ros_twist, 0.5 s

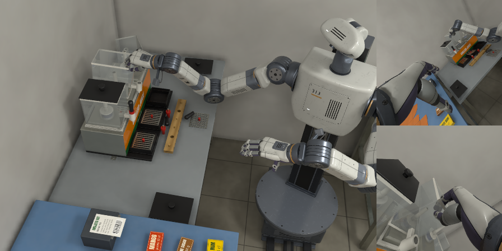R 345 -804 371, -9 -64 -76, 32 -74 59, 0, tips 15 38 123, 23 52 124, 9 52 126, -10 43 56, -22 41 51. L 573 -88 458, 0 -36 -93, 0 93 -36, 96, tips 15 12 123, 21 -106 124, 4 -106 125, -13 -107 122, -28 -104 102. Base. Camera 1433 153 1527, -59 -35 -73, -52 85 1

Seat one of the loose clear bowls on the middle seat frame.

right_twist: {linear: {x: -0.001, y: -0.001, z: -0.059}, angular: {x: 0.00, y: 0.00, z: 0.00}}
right_gripper: {position: 0.000}
right_thumb: {thumb_x: 0.000, thumb_y: 0.000, thumb_z: 0.000}
right_index: {index_x: 0.000, index_y: 0.000, index_z: 0.000}
right_middle: {middle_x: -0.001, middle_y: -0.002, middle_z: -0.002}
right_ring: {ring_x: 0.000, ring_y: 0.000, ring_z: 0.000}
right_little: {little_x: 0.000, little_y: 0.000, little_z: 0.000}
left_twist: {linear: {x: 0.000, y: 0.000, z: 0.000}, angular: {x: 0.00, y: 0.00, z: 0.00}}
left_gripper: {position: 0.096}
left_thumb: {thumb_x: 0.000, thumb_y: 0.000, thumb_z: 0.000}
left_index: {index_x: 0.000, index_y: 0.000, index_z: 0.000}
left_middle: {middle_x: 0.000, middle_y: 0.000, middle_z: 0.000}
left_ring: {ring_x: 0.000, ring_y: 0.000, ring_z: 0.000}
left_little: {little_x: 0.000, little_y: 0.000, little_z: 0.000}
cmd_vel: {linear: {x: 0.000, y: 0.000}, angular: {z: 0.000}}
